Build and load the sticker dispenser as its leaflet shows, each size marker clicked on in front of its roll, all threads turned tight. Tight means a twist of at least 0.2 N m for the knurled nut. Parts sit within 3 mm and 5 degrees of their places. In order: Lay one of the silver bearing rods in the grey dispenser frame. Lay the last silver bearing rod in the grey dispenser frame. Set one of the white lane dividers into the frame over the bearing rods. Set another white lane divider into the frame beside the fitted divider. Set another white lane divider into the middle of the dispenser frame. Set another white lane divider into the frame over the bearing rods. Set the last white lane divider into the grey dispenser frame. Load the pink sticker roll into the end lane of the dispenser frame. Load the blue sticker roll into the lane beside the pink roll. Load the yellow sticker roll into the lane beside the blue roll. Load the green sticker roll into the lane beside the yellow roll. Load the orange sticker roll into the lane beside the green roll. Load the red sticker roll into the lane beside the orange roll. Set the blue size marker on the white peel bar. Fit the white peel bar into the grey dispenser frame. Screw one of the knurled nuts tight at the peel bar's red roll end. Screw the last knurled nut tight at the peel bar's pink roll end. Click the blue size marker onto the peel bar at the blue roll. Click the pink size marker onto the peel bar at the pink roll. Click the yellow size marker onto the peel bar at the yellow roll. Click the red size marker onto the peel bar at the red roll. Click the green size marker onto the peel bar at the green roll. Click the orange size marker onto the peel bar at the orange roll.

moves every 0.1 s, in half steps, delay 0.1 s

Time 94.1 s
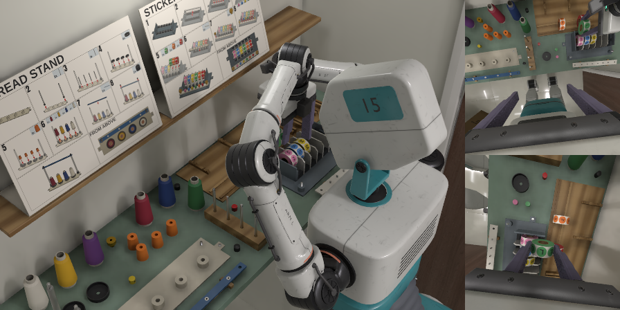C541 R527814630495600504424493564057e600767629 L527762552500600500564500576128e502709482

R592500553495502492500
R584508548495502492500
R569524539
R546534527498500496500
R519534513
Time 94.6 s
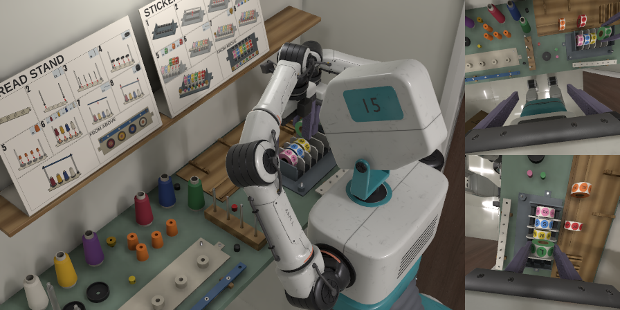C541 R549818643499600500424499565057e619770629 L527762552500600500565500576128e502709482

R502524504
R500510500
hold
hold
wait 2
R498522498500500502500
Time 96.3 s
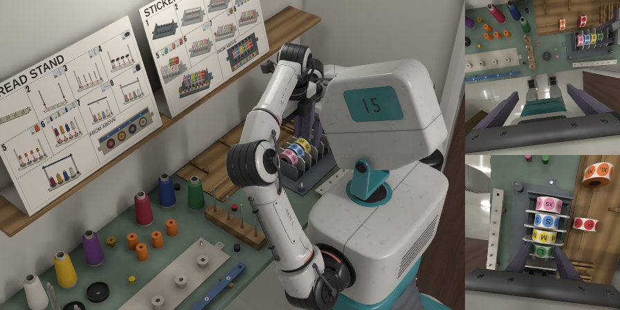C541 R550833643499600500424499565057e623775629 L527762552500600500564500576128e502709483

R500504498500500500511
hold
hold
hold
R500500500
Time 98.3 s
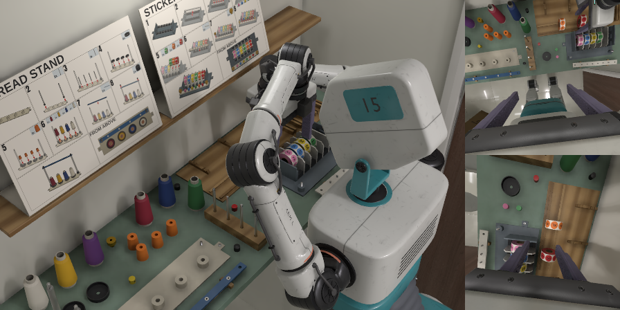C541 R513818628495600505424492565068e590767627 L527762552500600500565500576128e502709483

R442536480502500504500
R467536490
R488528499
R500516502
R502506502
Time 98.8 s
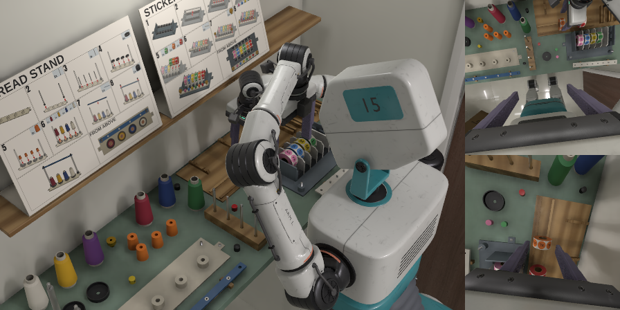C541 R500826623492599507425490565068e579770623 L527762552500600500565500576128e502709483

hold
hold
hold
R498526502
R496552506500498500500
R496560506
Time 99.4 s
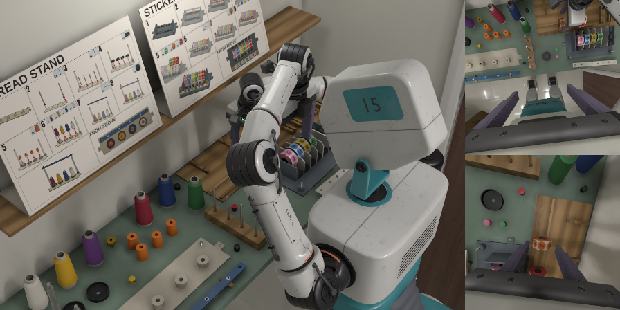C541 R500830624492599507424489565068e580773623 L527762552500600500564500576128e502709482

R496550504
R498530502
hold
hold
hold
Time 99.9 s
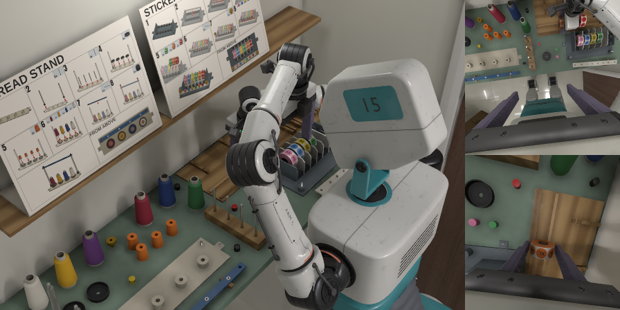C541 R499839625492599507424489564068e580776624 L527762552500600500564500576128e502709482

R500500498500500500496
hold
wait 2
R500500500500500500496
hold
R500500500500500500496
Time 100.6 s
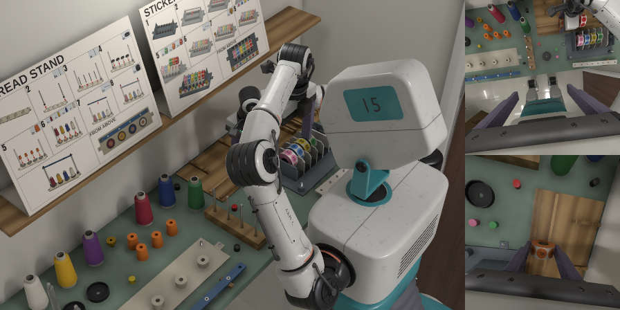C541 R499839625492599507424489564060e580776624 L527762552500600500564500576128e502709483

hold
R500500500500500500496
hold
R504480502
R508446503
R523424512498500500500
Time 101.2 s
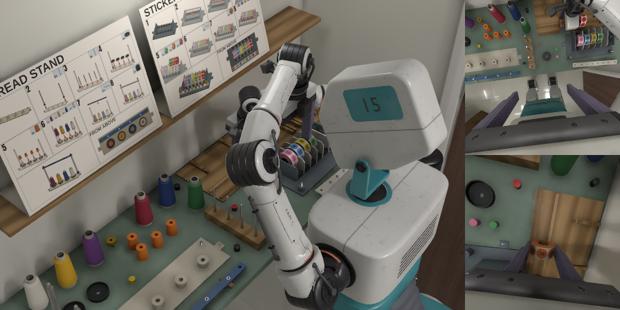C541 R499838625492599507424489564057e580776624 L527762552500600500565500576128e502709482

R548420522498500498500
R569430531498500496500
R579440534496500494500
R585456538496500494500
R591472539496500494500
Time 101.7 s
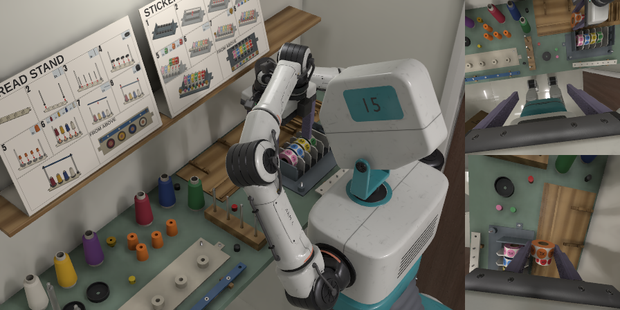C541 R516817632494600504424493564057e595767628 L527762552500600500565500576128e502709483

R595486541
R596494543498502496500
R596500545498502494500
R596502543496500494500
R587510538
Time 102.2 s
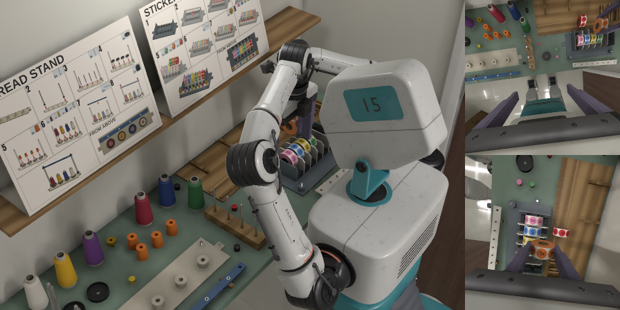C541 R539814643497600502424496565057e612769630 L527762552500600500565500576128e502709482

R571524531498500496500
R548532522
R521534510
R504524502
hold
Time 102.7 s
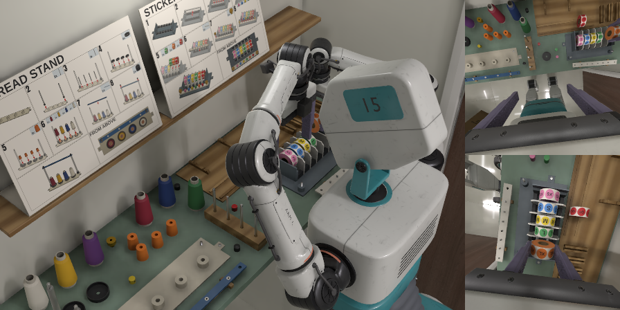C541 R555821650499600500424500565057e625772628 L527762552500600500564500576128e502709482

hold
hold
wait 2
R498518500e500498500
R498536500500500498500
R500542502
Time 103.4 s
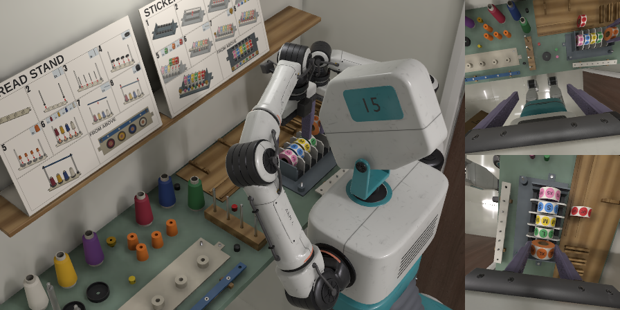C541 R555825650500600500424500565057e625773628 L527762552500600500565500576128e502709482

R500538500
R500528500
R500522500
R500518500
R500516500
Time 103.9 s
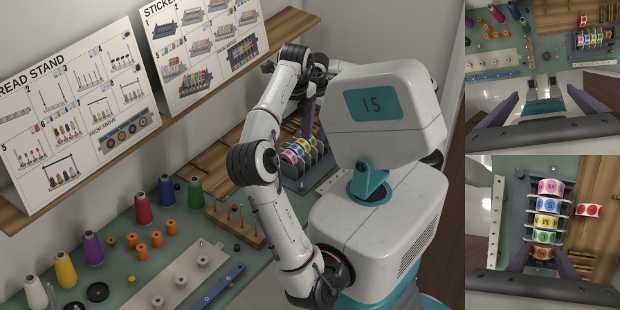C541 R555833650501600500424500565057e626775628 L527762552500600500565500576128e502709482

R500510500
hold
hold
R500502500500500500511
hold
hold
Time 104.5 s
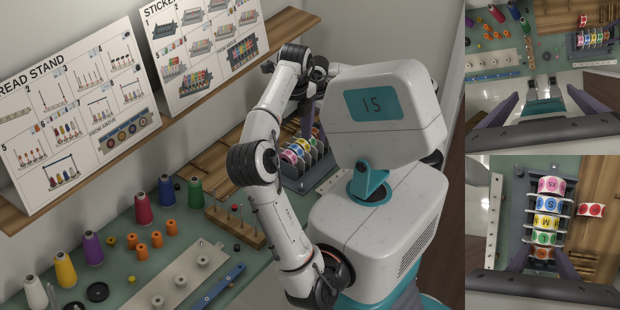C541 R555835650500600500424500565065e626776628 L527762552500600500565500576128e502709483

hold
R500494500
R500464500
R496434500
R484418497
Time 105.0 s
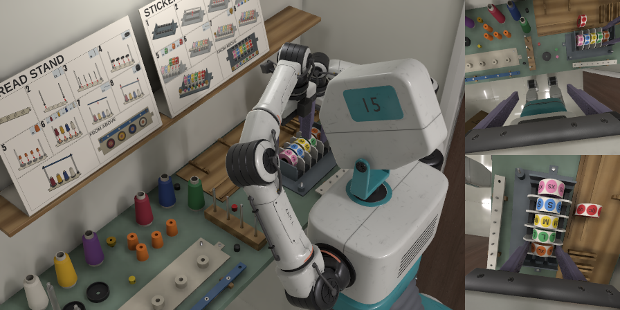C541 R555830650500600500424500565068e626775628 L527762552500600500564500576128e502709483

R465424495502500502500
R433456491504500504500
R403490487506500506500e430484503
R388508484507500508500
R391510486507500508500
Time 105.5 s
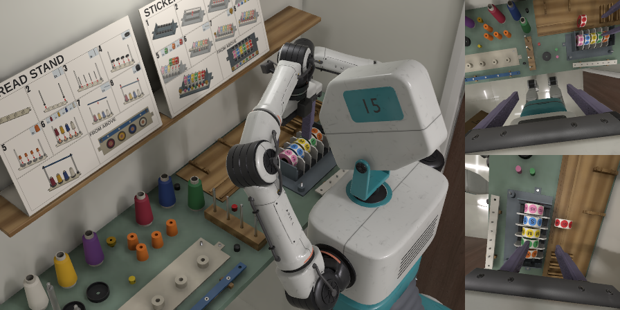C541 R535818647496600504424495565068e609769629 L527762552500600500564500576128e502710483

R405522489505500508500
R427536492502500506500
R458538497502500504500
R484532501
R496518502
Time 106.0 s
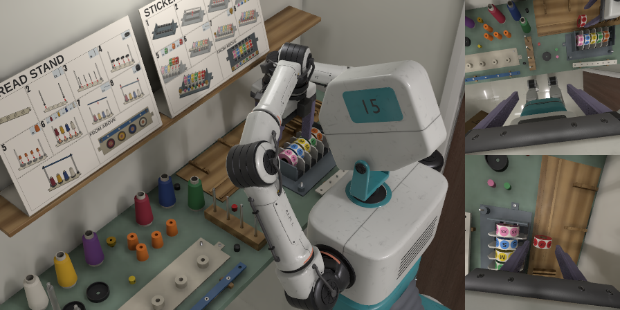C541 R518825645493600506424490565068e596771628 L527762552500600500565500576128e502710483

R500508500
hold
hold
hold
R500526502
R498552504
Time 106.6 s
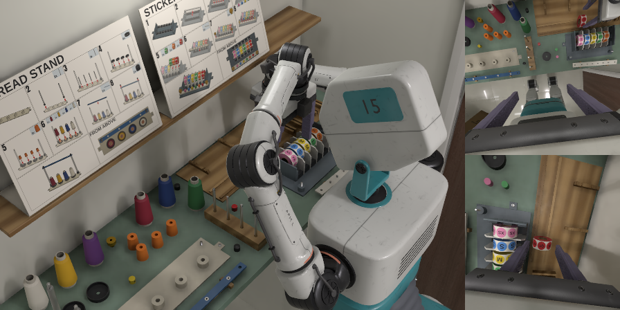C541 R518827645492599507424490565068e596772628 L527762552500600500564500576128e502710483

R498560504
R496550502
R498528502
R500508500
R500500500500500502500
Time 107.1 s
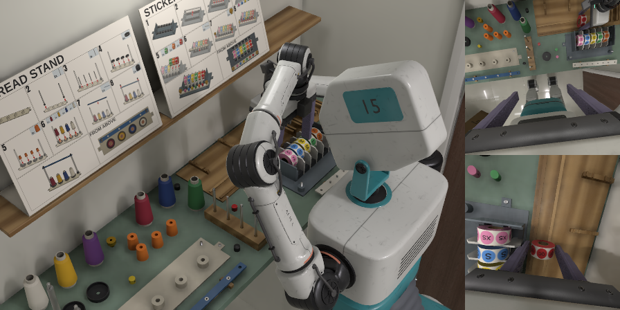C541 R518839646492599507424490564068e597777629 L527762552500600500564500576128e502710483

hold
hold
R500500500500500500496
hold
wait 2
R500500500500500500496
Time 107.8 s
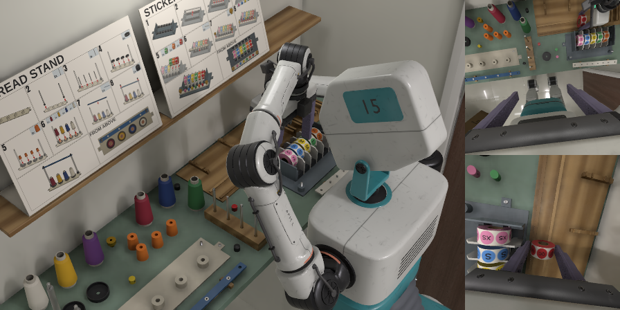C541 R518839646492599507424489564064e597777629 L527762552500600500564500576128e502710483

hold
R500500500500500500496
hold
R500500500500500500496
hold
R500494500
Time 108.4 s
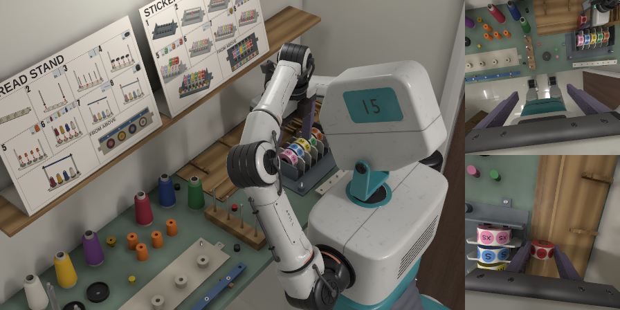C541 R518839646492599507424489565057e597777629 L527762552500600500565500576128e502710483

R504466500
R510436501
R529420506498500498500
R549420512498500494500
R567430517496500494500
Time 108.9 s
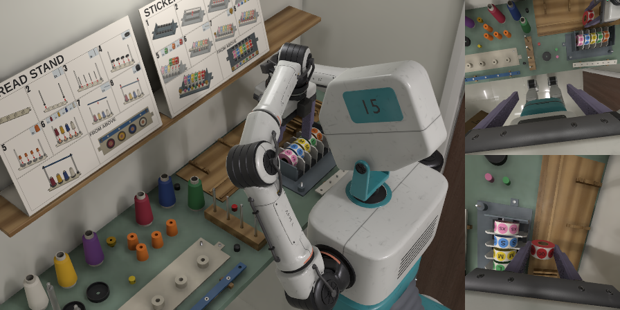C541 R522825647492600506424490565057e599773629 L527762552500600500564500576128e502710483

R578444518496500494500
R588464519496500494500
R594482523496500494500
R598494523496500494500
R594502523496500494500
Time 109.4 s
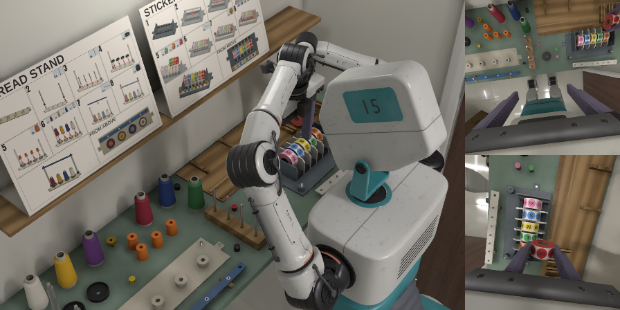C541 R545814653497600502424496565057e614769629 L527762552500600500564500576128e502710483

R578518518e556502494
R557534514498500496500
R529534506
R508528501
R500514500
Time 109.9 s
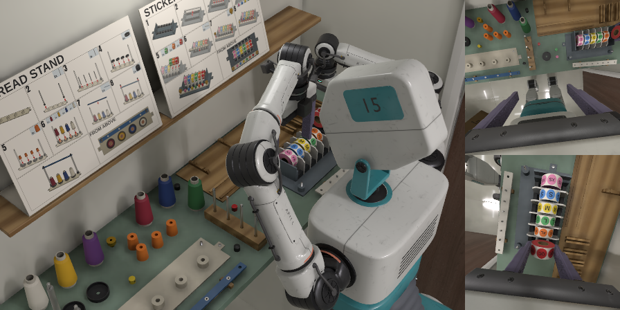C541 R561821656500600500424500565057e628771628 L527762552500600500564500576128e502709483

R500504500
hold
hold
hold
R500518500500502498500
R500536500
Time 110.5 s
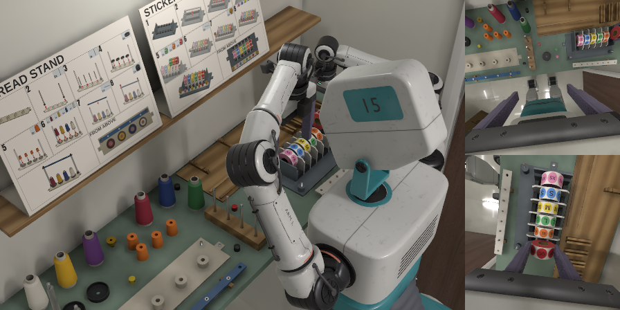C541 R561823656500600500424500565057e628772628 L527762552500600500564500576128e502709483

R500542500
R500538500
R500530500
R500522500
R500518500
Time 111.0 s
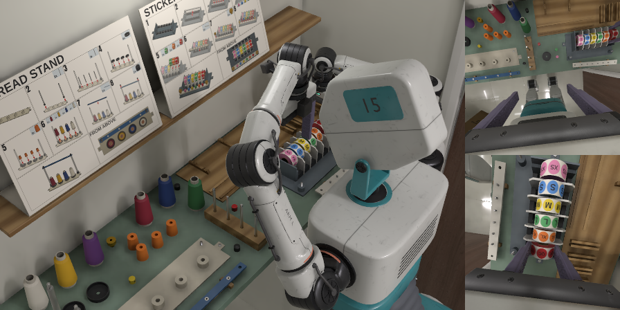C541 R561833656501600500424500565057e629775628 L527762552500600500565500576128e502709483

R500514500
R500508500
hold
R500502500
hold
R500502500500500500511
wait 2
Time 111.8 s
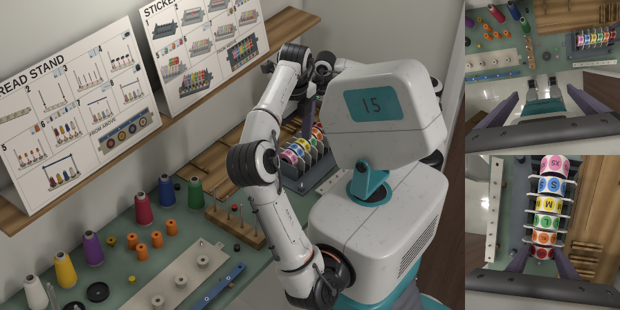C541 R561835656500600500424500565057e629775628 L527762552500600500565500576128e502709483

hold
R500494500
R500468500
R500440502
R505424508500502500500
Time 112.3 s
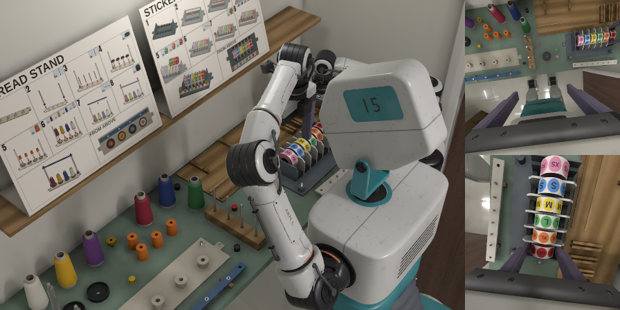C541 R561832656500600500424500565068e629775628 L527762552500600500564500576128e502709483

R511426517500504500500
R531462540498508500500
R549502564500512500500
R560524578500514500500
R560530578500514500500
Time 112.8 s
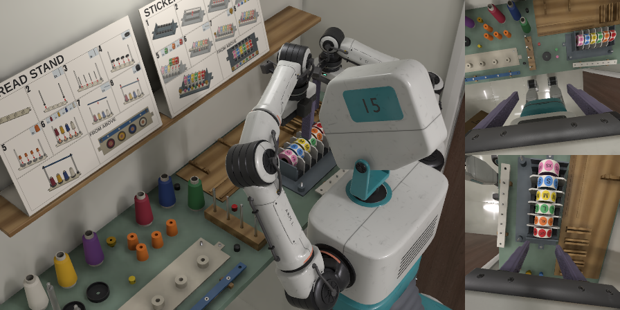C541 R569820667500600500429500571068e630772627 L527762552500600500565500576128e502709483

R558530576502514500500
R558528576502514498500
R558528578502514500500
R556532574502514500500
R545540559502512500500
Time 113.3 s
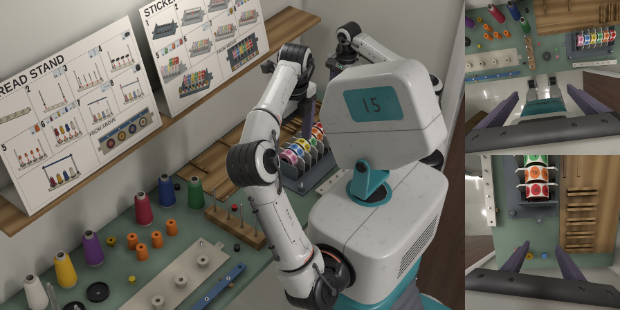C541 R583827686500600499438501579068e628773628 L527762552500600500565500576128e502709482

R531548542502508498500
R516542523
R505530508
R498514502
hold
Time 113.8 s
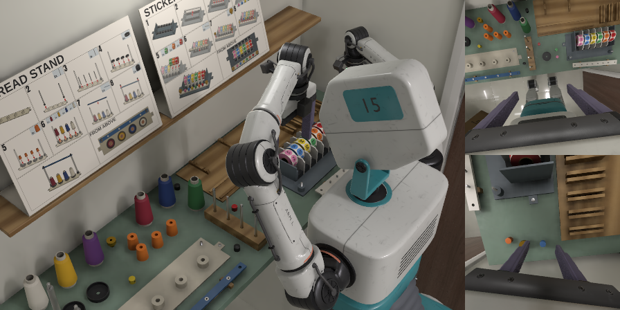C541 R591838696500600499443501582068e624776629 L527762552500600500564500576128e502709482

R500502500
hold
R500500500
hold
hold
R500500500500500500496
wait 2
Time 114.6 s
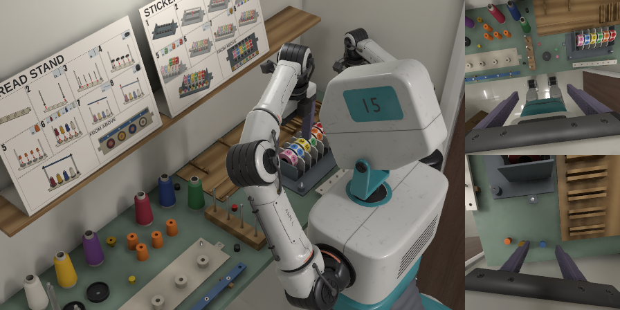C541 R590838696500600500443500582068e624776629 L527762552500600500564500576128e502709483

hold
R500500500500500500496
hold
R500500500500500500496
hold
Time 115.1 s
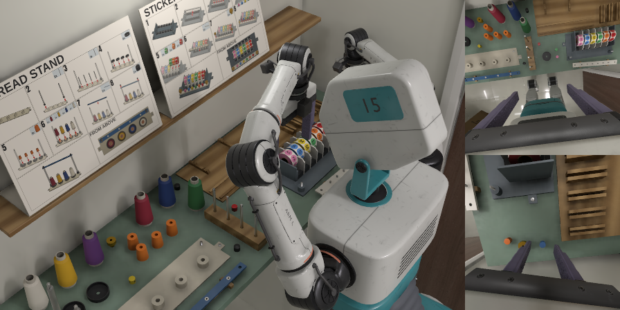C541 R590838696500600500443500582056e624776629 L527762552500600500565500576128e502709483

R500500500500500500496
hold
R500500500500500500496
hold
R500500500500500500496
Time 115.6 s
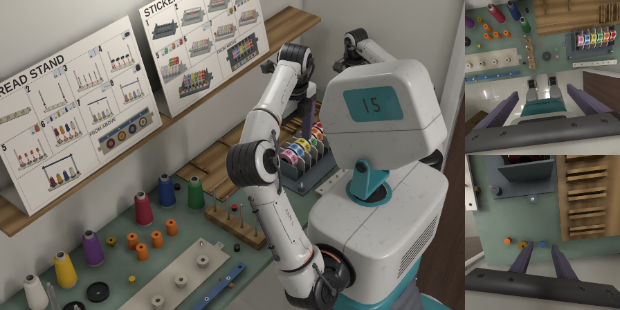C541 R590838696500600500443500582048e624776629 L527762552500600500565500576128e502709483

hold
R500500500500500500496
hold
R500500500500500500496
hold
